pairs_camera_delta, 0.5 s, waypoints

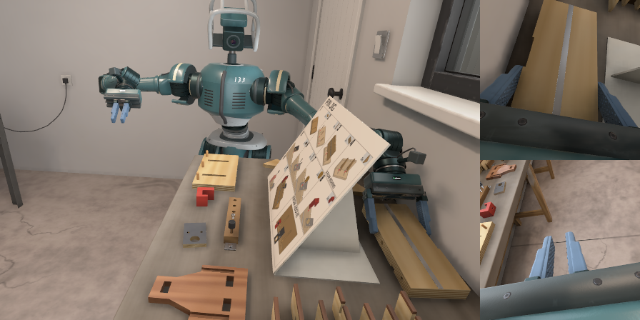R -391 -133 976, 5 79 -61, -99 -1 -10, 18. L 342 147 653, -5 91 -41, -100 -5 2, 100. Base. Camera 1240, 5 -93 -37

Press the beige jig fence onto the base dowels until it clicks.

R: position x=+0 y=+1 z=+0 | L: position x=-3 y=-8 z=-3 rotation rx=-0.2 ry=-0.3 rz=-0.4 grip=-10 | base forward=+0 left=+0 turn_left=+0.0
